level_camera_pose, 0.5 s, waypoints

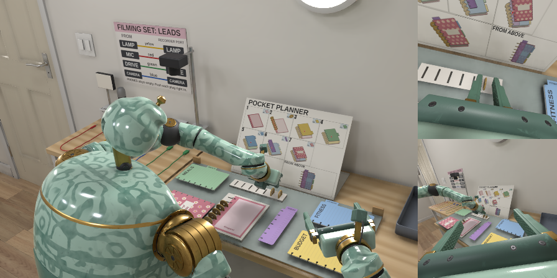R 247 655 801, -5 7 100, 99 -12 6, 110. L 163 872 1249, 36 75 55, 84 0 -55, 22. Base. Camera 1739, -3 48 88, 100 7 0
R562664450495507600599488506110 L541718562536575555584500445022 B500500500

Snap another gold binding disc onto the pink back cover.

L541724562536575555584500445022
